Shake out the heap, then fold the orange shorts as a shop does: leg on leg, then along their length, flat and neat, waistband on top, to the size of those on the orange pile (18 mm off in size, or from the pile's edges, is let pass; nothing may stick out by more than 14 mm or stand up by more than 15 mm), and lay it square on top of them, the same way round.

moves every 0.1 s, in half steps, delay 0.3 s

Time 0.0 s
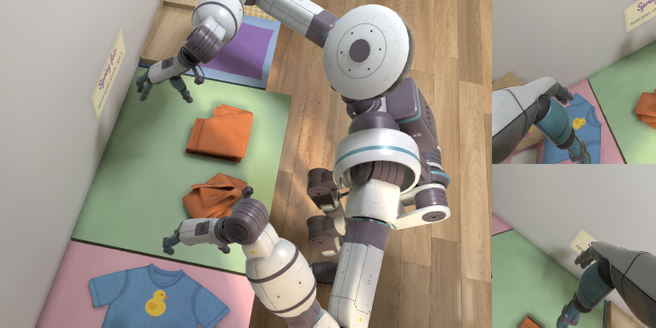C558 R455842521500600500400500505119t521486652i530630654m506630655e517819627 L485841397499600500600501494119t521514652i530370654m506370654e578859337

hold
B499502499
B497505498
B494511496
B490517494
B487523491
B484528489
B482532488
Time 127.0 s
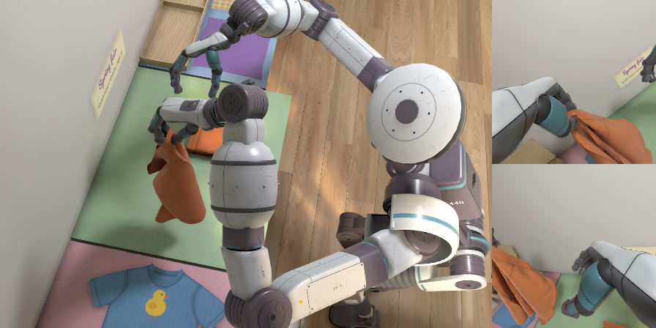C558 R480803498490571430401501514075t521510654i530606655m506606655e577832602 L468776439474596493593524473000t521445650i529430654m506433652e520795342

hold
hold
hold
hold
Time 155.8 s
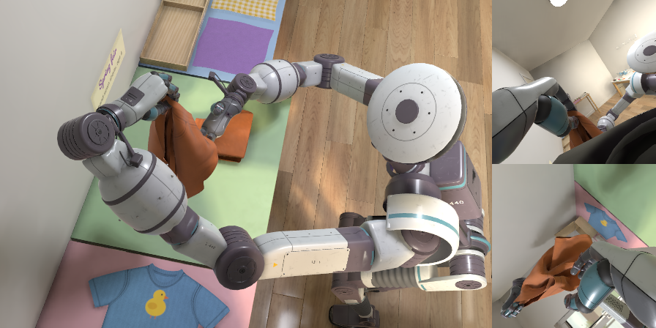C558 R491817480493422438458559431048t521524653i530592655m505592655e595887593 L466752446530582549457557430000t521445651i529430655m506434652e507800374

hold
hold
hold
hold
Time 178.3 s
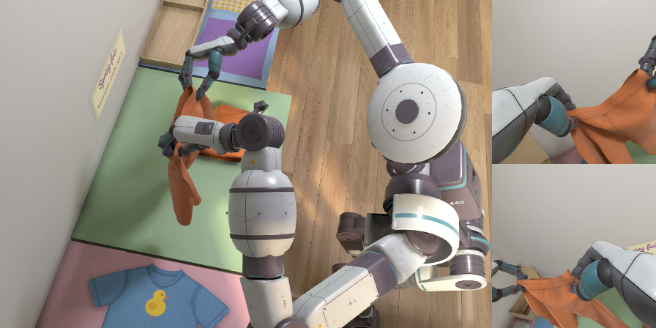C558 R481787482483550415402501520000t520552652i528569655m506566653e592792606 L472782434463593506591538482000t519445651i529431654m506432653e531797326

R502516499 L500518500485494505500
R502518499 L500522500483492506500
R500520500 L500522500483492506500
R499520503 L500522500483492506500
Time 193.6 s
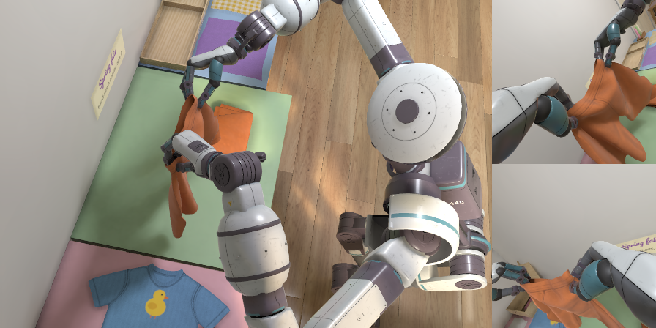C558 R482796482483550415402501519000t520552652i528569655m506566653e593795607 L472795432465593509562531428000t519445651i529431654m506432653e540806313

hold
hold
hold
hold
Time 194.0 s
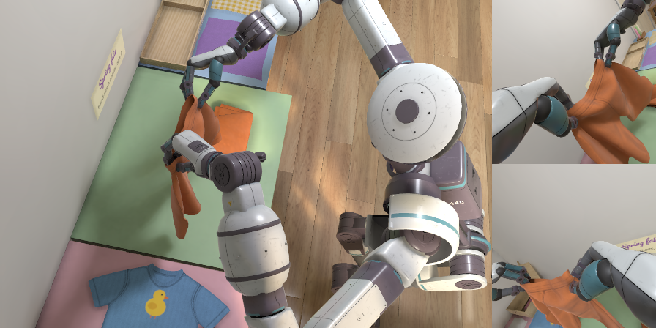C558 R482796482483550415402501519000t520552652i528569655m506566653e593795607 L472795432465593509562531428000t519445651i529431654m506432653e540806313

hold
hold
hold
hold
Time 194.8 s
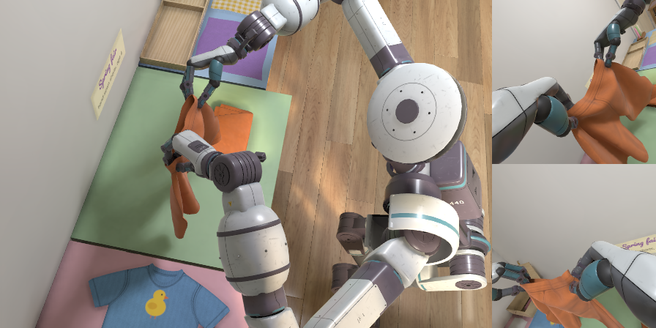C558 R482796482483550415402501519000t520552652i528569655m506566653e593795607 L472795432465593509562531428000t519445651i529431654m506432653e540806313

hold
hold
hold
hold
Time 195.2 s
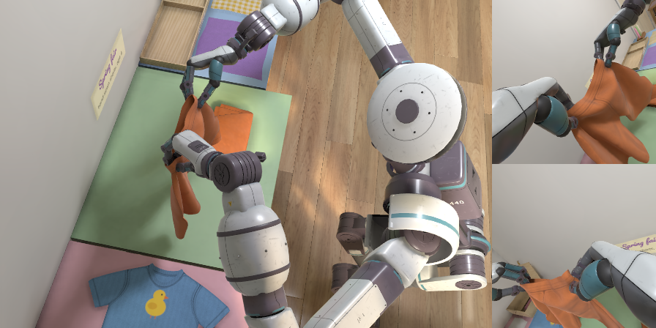C558 R482796482483550415402501519000t520552652i528569655m506566653e593795607 L472795432465593509562531428000t519445651i529431654m506432653e540806313

hold
hold
hold
hold
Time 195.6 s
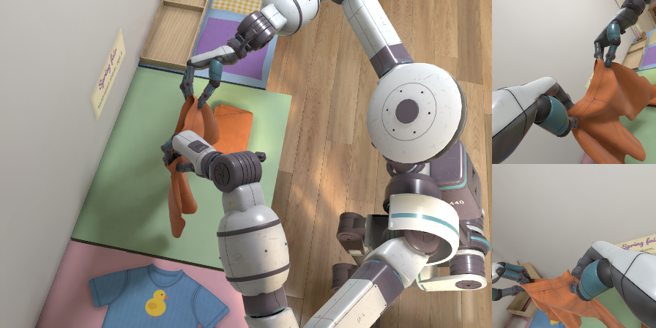C558 R482796482483550415402501519000t520552652i528569655m506566653e593795607 L472795432465593509562531428000t519445651i529431654m506432653e540806313

hold
hold
hold
hold
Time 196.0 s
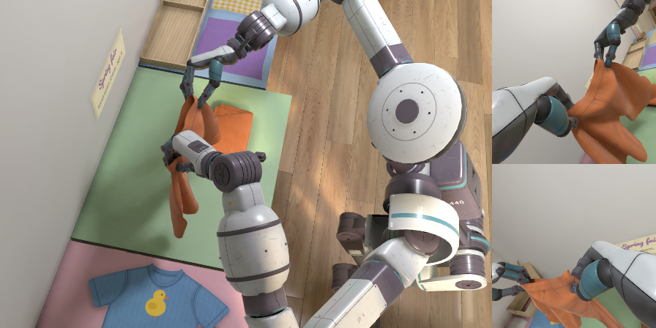C558 R482796482483550415402501519000t520552652i528569655m506566653e593795607 L472795432465593509562531428000t519445651i529431654m506432653e540806313

hold
hold
hold
hold
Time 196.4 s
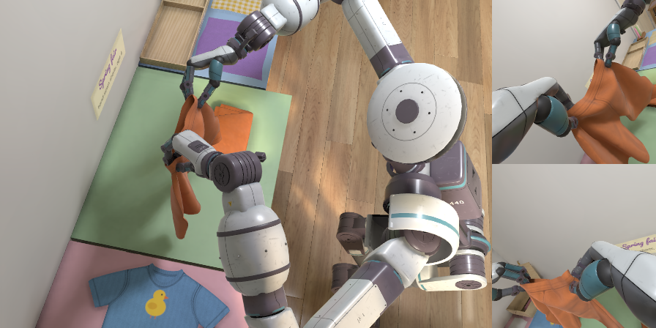C558 R482796482483550415402501519000t520552652i528569655m506566653e593795607 L472795432465593509562531428000t519445651i529431654m506432653e540806313

hold
hold
hold
hold
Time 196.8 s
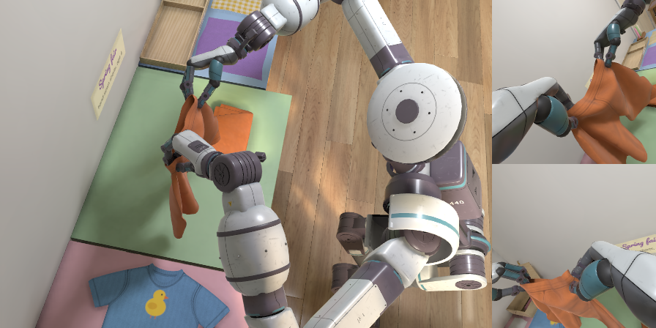C558 R482796482483550415402501519000t520552652i528569655m506566653e593795607 L472795432465593509562531428000t519445651i529431654m506432653e540806313

hold
hold
hold
hold
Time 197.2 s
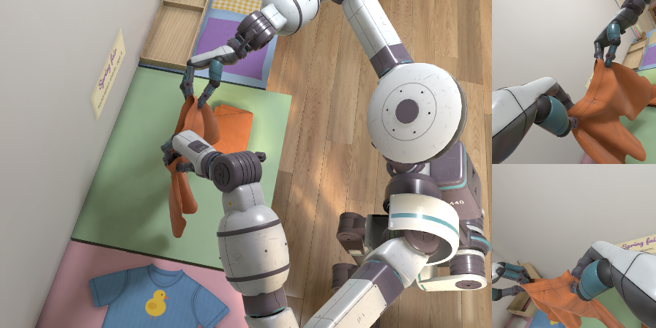C558 R482796482483550415402501519000t520552652i528569655m506566653e593795607 L472795432465593509562531428000t519445651i529431654m506432653e540806313

hold
hold
hold
hold
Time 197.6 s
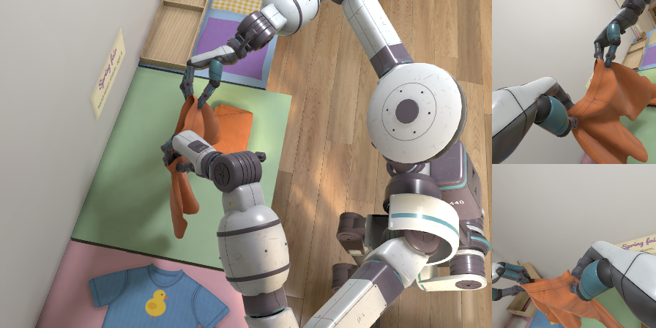C558 R482796482483550415402501519000t520552652i528569655m506566653e593795607 L472795432465593509562531428000t519445651i529431654m506432653e540806313

hold
hold
hold
R498500501 L500500500
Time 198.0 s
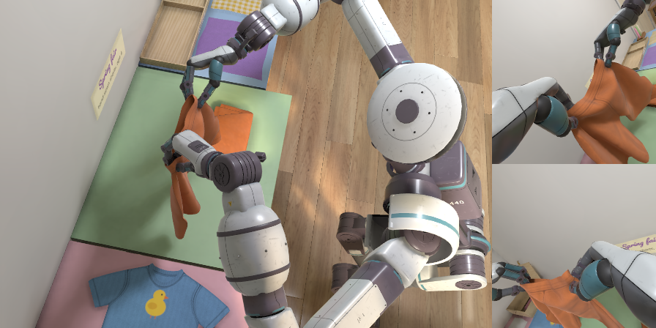C558 R482796482483550415402501519000t520552652i528569655m506566653e593795607 L472795432465593509562531428000t519445651i529431654m506432653e540806313

R488504503501500502500 L488504503
R477508506502500504500 L477508506502500499500
R465512510503498505500 L465512510503500501500
R458514513503498507500 L459514510504500500500
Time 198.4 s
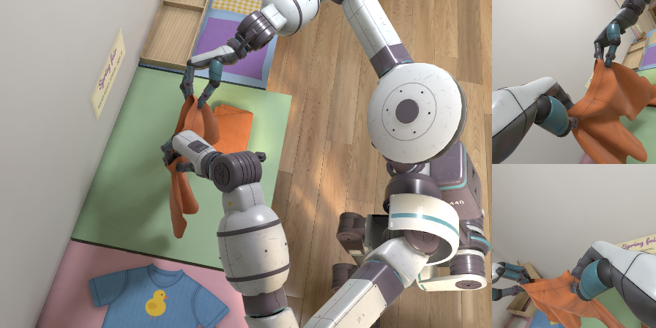C558 R482796482483550415402501519000t520552652i528569655m506566653e593795607 L472795432465593509562531428000t519445651i529431654m506432653e540806313

R453516513502498508500 L455516512
R451516514502498508500 L450516512504500500500
R449518515502498508500e478510490 L447516514505500502500
R446518516502498510500e481508491 L445518514505500502500
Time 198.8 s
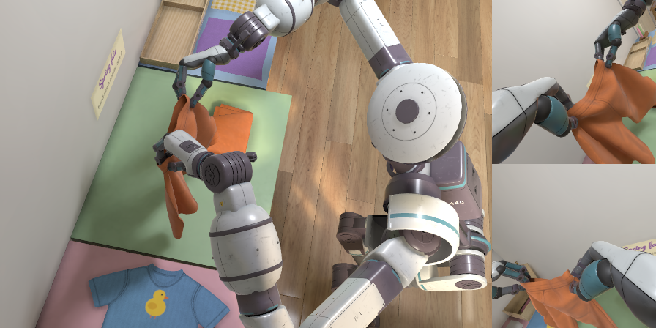C558 R476798484483551416402497518000t520552652i528569655m506566653e590797606 L466797433465593511562532429000t519445651i529431654m506432653e538808315

R442518518502498510500 L443520515505500502500e483508516
R440520519504498509500 L441518514505500502500
R440520517504498509500 L440518517505500502500
R440522517504498509500 L440522517505500502500
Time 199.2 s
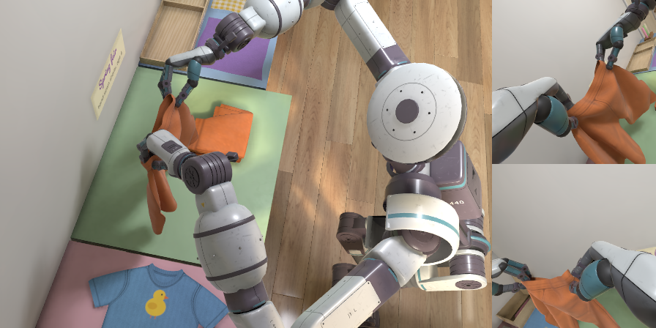C558 R465802487481551416402491516000t520552652i528569655m506566653e586799605 L455800436465593514562534430000t519445651i529431654m506432653e534811319

R438522518502498510500 L439522515505500502500
R438520518503498512500 L439520515505500502500
R438520518503498512500e465526481 L439520515505500502500e480508524
R440518517502498510500e467526480 L440518517505500502500
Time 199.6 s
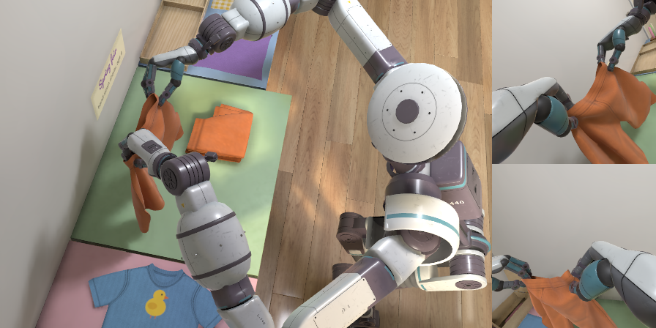C558 R454805490480552417402485514000t520552652i528569655m506566653e579804602 L445804439465592516562536431000t519445651i529431654m506432653e530813323

R442520518502498510500e467532480 L442518513505500502500
R446520516502498510500e469534481 L445518514505500502500
R448520515502498510500e468534479 L447520514
R449516515502498508500 L449516513503500503500
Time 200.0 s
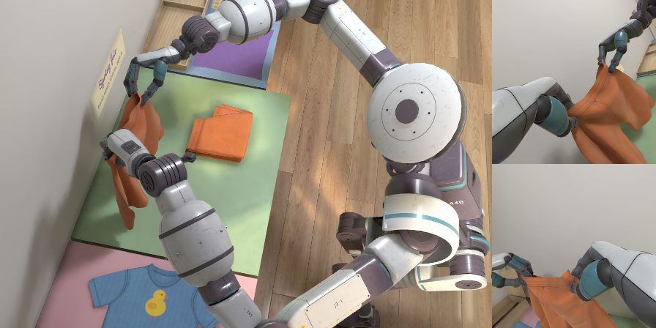C558 R442809493479553418403478511000t520552652i528569655m506566653e572810598 L432808442464591519562539432000t519445651i529431654m506432653e525815329

R453514513503498507500 L453514513503500503500
R459514510503498507500 L459514510505500502500
R463512510502500508500 L463512510
R469512510501500506500 L468510508
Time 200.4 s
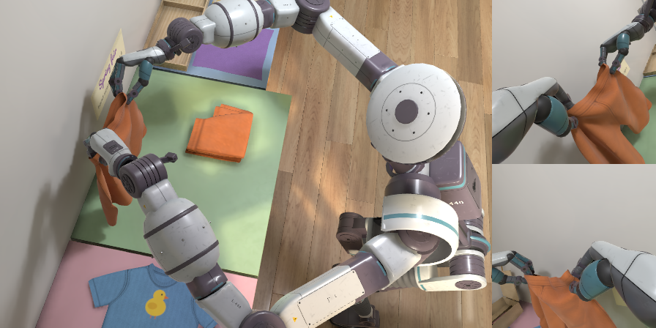C558 R430813496477553418404472508000t520552652i528569655m506566653e566817594 L421812445464591522562541433000t519445651i529431654m506432653e521817335

R481506507 L483504506501500502500
hold
hold
hold
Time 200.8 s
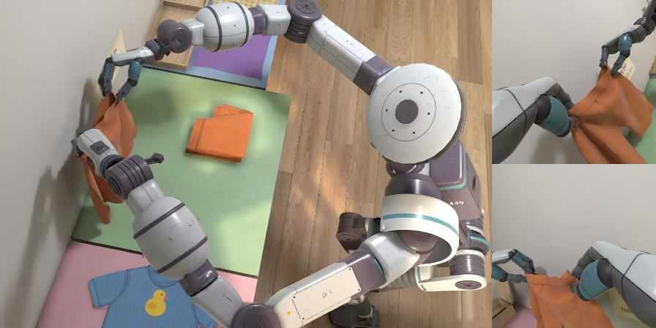C558 R421816499476553419406467506000t520552652i528569655m506566653e561823590 L411815448464590524561543434000t519445651i529431654m506432653e518819340

L500500500
hold
hold
R498500501 L498502501
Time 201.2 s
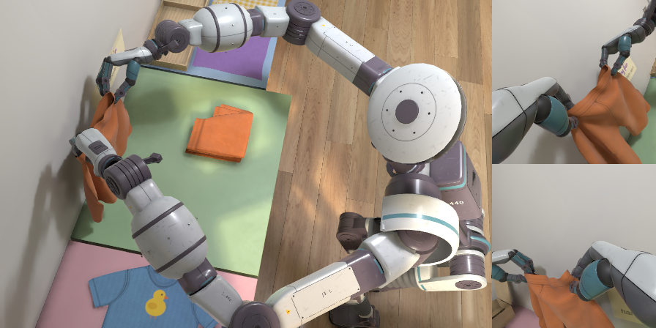C558 R420816499476553419406466506000t520552652i528569655m506566653e560824589 L411815448463590525561543434000t519445651i529431654m506432653e518820340

R498502501 L496502502
hold
hold
hold
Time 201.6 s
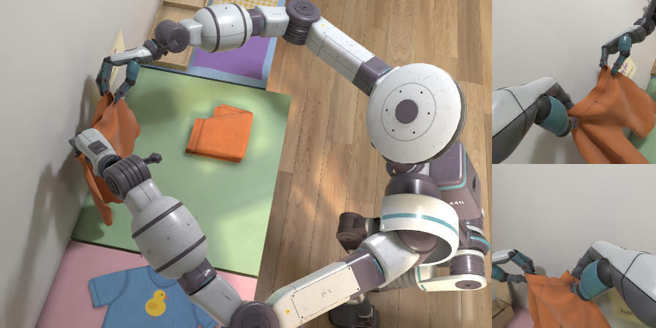C558 R420817499475553419406466506000t520552652i528569655m506566653e560824589 L410815448463590525561543434000t519445651i529431654m506432653e517820340

R500498500
hold
hold
hold
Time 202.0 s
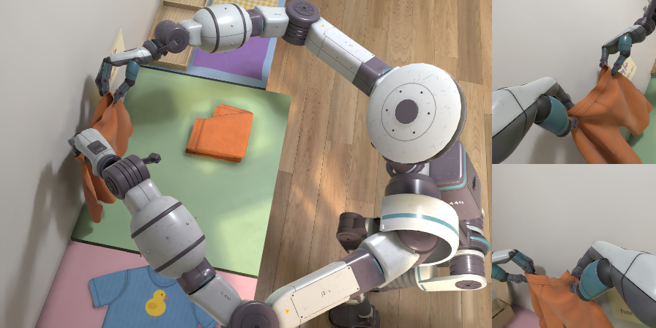C558 R420817499476553419406466506000t520552652i528569655m506566653e560824589 L410816448463590525561543434000t519445651i529431654m506432653e517820340

hold
hold
hold
hold
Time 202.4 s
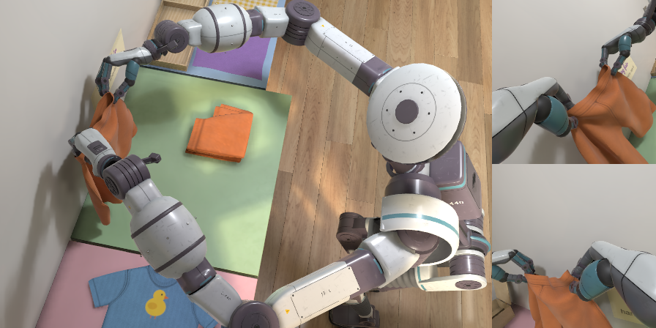C558 R420817499476553419406466506000t520552652i528569655m506566653e560824589 L410815448463590525561543434000t519445651i529431654m506432653e517820340

hold
hold
hold
hold
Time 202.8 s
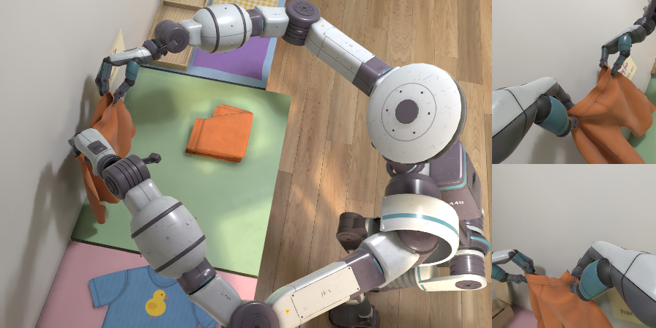C558 R420817499476553419406466506000t520552652i528569655m506566653e560824589 L410815448463590525561543434000t519445651i529431654m506432653e517820340

hold
hold
hold
hold
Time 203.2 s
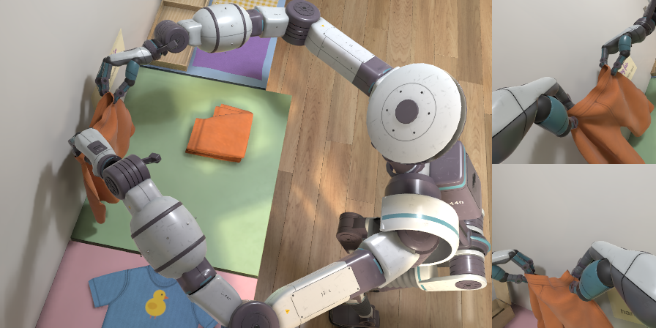C558 R420817499476553419406466506000t520552652i528569655m506566653e560824589 L410815448463590525561543434000t519445651i529431654m506432653e517820340

hold
hold
hold
hold
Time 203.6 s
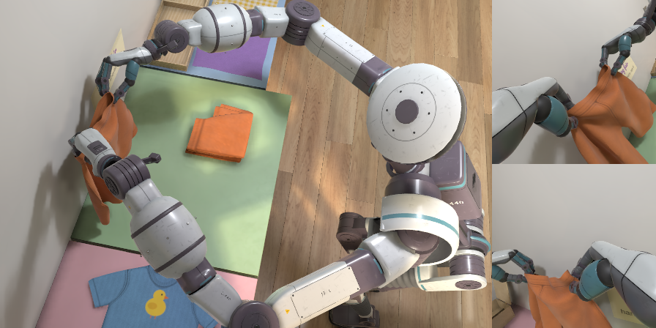C558 R420817499476553419406466506000t520552652i528569655m506566653e560824589 L410815448463590525561543434000t519445651i529431654m506432653e517820340

hold
hold
hold
hold
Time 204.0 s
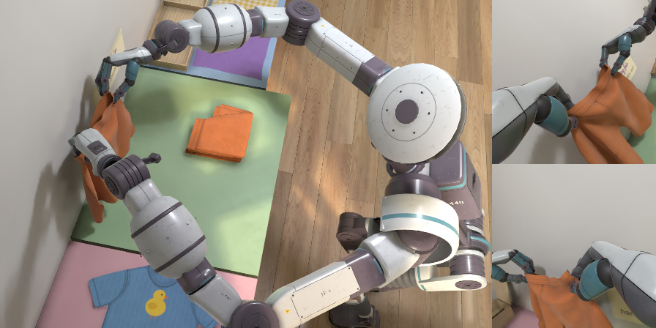C558 R420817499475553419406466506000t520552652i528569655m506566653e560824589 L410815448463590525561543434000t519445651i529431654m506432653e517820340

hold
hold
hold
hold
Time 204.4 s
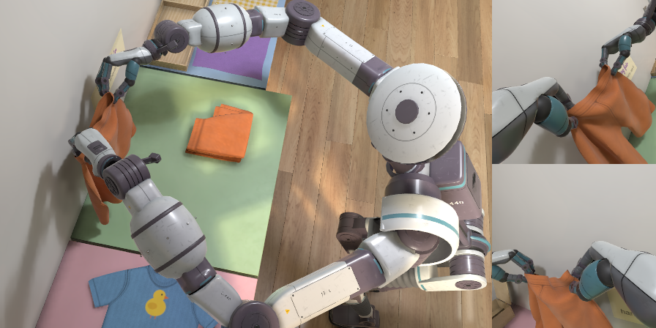C558 R420817499476553419406466506000t520552652i528569655m506566653e560824589 L410815448463590525561543434000t519445651i529431654m506432653e517820340

hold
hold
hold
hold
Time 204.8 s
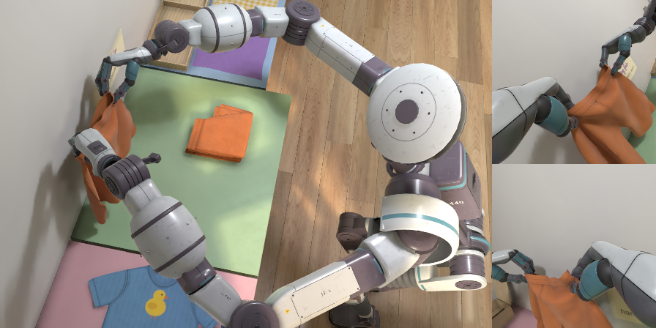C558 R420817499476553419406466506000t520552652i528569655m506566653e560824589 L410815448463590525561543434000t519445651i529431654m506432653e517820340

hold
hold
hold
hold
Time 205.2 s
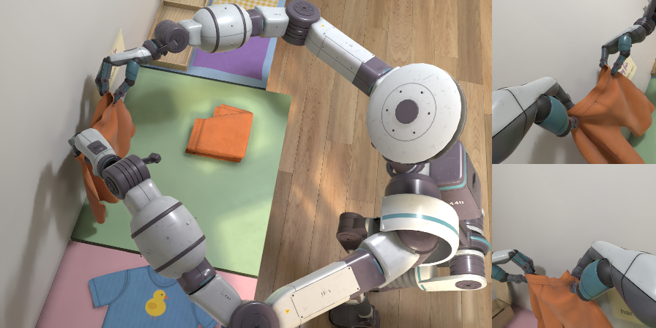C558 R420817499476553419406466506000t520552652i528569655m506566653e560824589 L410815448463590525561543434000t519445651i529431654m506432653e517820340

hold
hold
hold
hold
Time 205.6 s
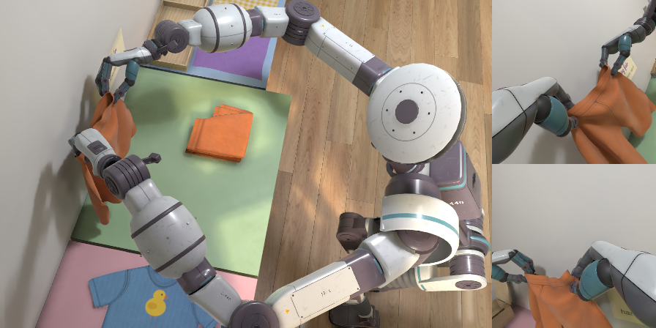C558 R420817499476553419406466506000t520552652i528569655m506566653e560824589 L410815448463590525561543434000t519445651i529431654m506432653e517820340

hold
hold
hold
hold
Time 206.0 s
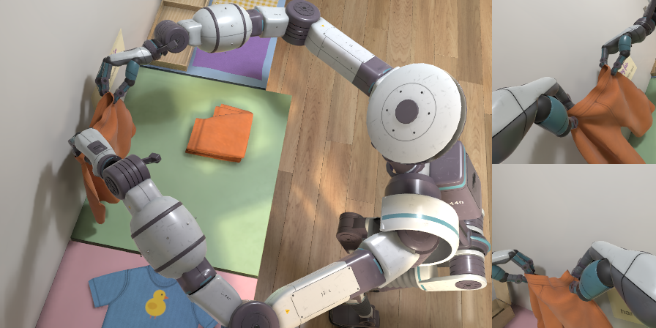C558 R420817499476553419406466506000t520552652i528569655m506566653e560824589 L410815448463590525561543434000t519445651i529431654m506432653e517820340

hold
hold
hold
hold
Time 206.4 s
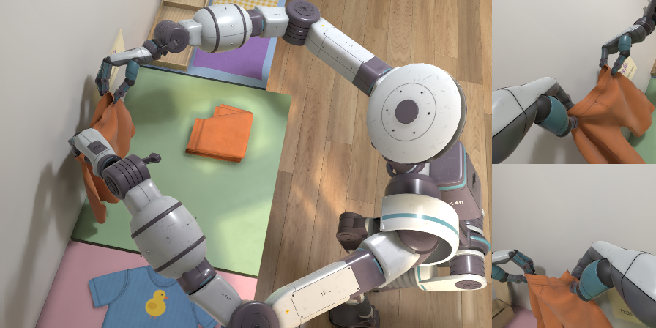C558 R420817499476553419406466506000t520552652i528569655m506566653e560824589 L410815448463590525561543434000t519445651i529431654m506432653e517820340

hold
hold
hold
hold
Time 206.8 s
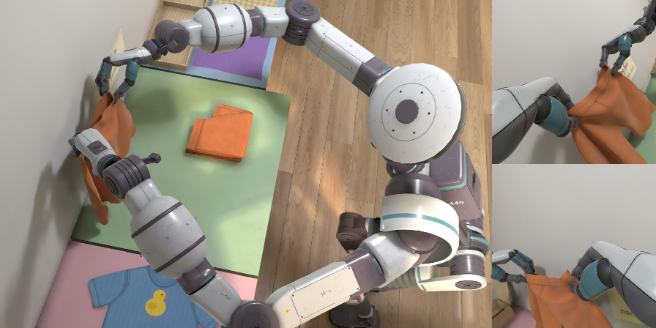C558 R420817499476553419406466506000t520552652i528569655m506566653e560824589 L410815448463590525561543434000t519445651i529431654m506432653e517820340

hold
hold
hold
hold
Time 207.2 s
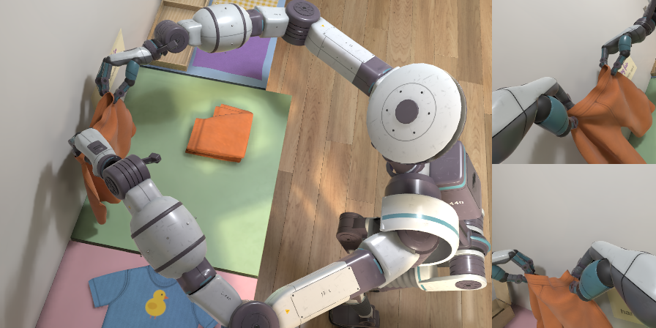C558 R420817499476553419406466506000t520552652i528569655m506566653e560824589 L410815448463590525561543434000t519445651i529431654m506432653e517820340

hold
hold
hold
hold
hold
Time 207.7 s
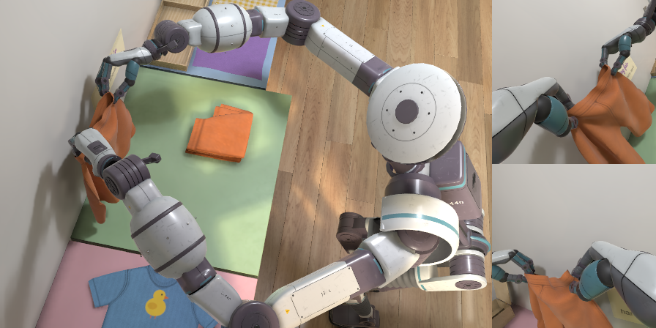C558 R420817499476553419406466506000t520552652i528569655m506566653e560824589 L410815448463590525561543434000t519445651i529431654m506432653e517820340

hold
hold
hold
R504510498 L504512498
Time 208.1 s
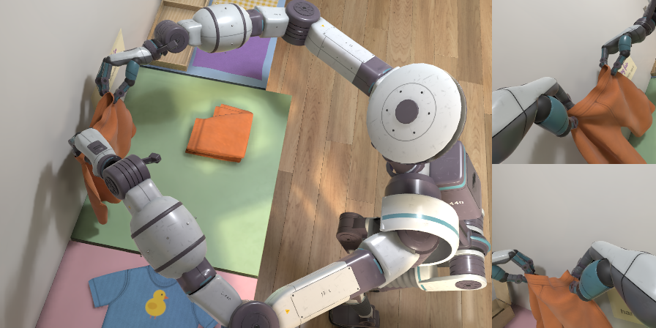C558 R420817499476553419406466506000t520552652i528569655m506566653e560824589 L410815448463590525561543434000t519445651i529431654m506432653e517820340

R508522498 L508522498503500501500
R510532498503498501500e508510507 L510532498e511512482
R510532498 L512532497
R514530496 L516530497502500499500
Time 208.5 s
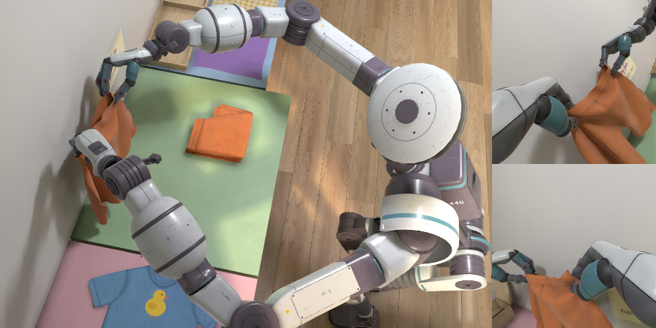C558 R420818499475553419406466506000t520552652i528569655m506566653e560824589 L410817448463590525561543434000t519445651i529431654m506432653e517820340

R518532496503498501500 L518532496
R521528497503496501500 L520530495
R524526495503496501500 L524530495503500501500
R529526496503496503500 L531526495
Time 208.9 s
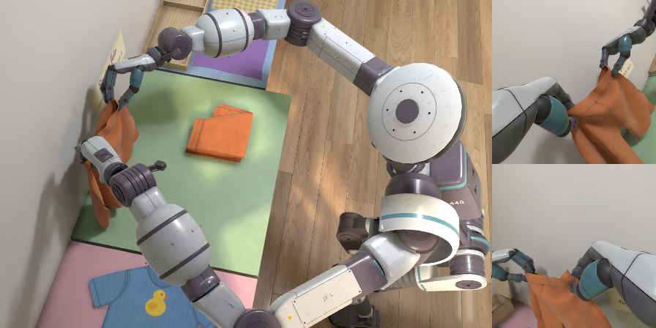C558 R423825499476554419406466505000t520552652i528569655m506566653e562827590 L413823448463589526561545435000t519445651i529431654m506432653e520823336

R536524492503496503500 L536526492
R541522492503494503500e525500521 L542524491502500499500
R544520491506494504500e525498521 L546524490
R548522489506494504500 L548524489503500501500e529508462
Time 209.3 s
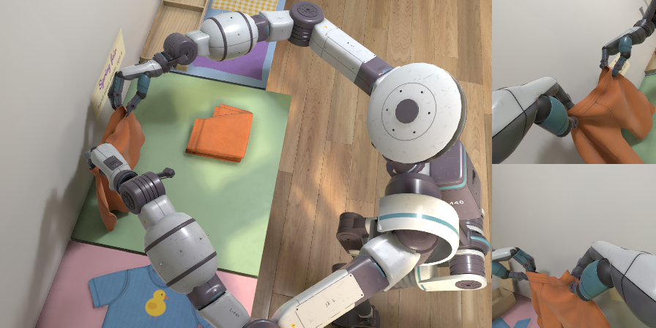C558 R428831498477556420407464502000t520552652i528569655m506566653e565830593 L418829447462589527561546435000t519445651i529431654m506432653e523827332

R548524489506494504500 L550526488503500501500
R548528489506492504500 L549530491
R546530490508492503500 L547534492502500499500
R544534491508492503500 L547536492
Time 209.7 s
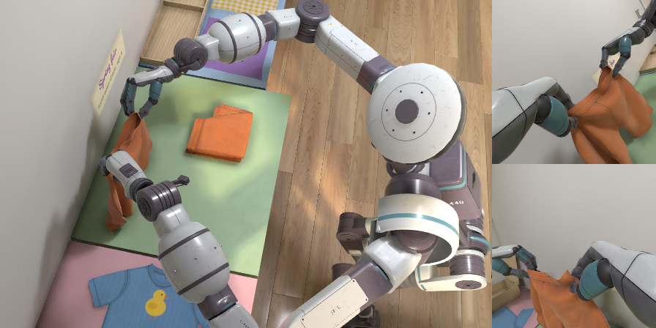C558 R437835496478558421408462498000t520552652i528569655m506566653e570830597 L428834445461588528561547436000t519445651i529431654m506432653e528829325

R544534491509492505500 L546536490504500500500
R545538488507490506500 L546540490
R545538488509490505500e521518512 L546542490
R544542491509490505500e522512514 L546542490502500499500e534510469
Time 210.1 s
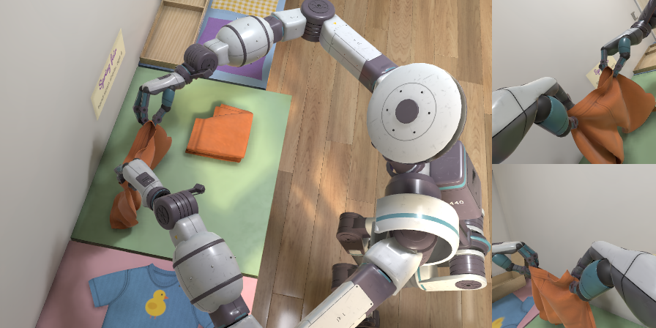C558 R445841494480561423409460492000t520552652i528569655m506566653e575832601 L436840443461588529561548437000t519445651i529431654m506432653e533832318

R546538490510490507500 L547542492e535510466
R546542490510488507500 L546544490503500501500e532514474
R544542491511488506500 L544546491503500501500e535516471
R541544490511488506500 L542548491504500500500
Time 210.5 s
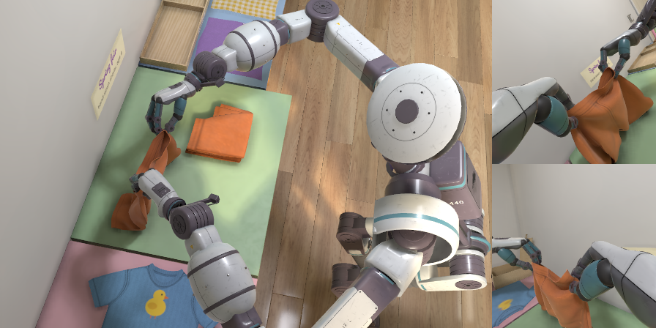C558 R455850492482565426412456483000t520552652i528569655m506566653e580835604 L447849441461587531561550438000t519445651i529431654m506432653e540836312

R541546490512488508500 L542548491
R540548490512488508500 L542548491
R536542492511490506500 L541544492502500499500
R523526494506492504500 L526530495
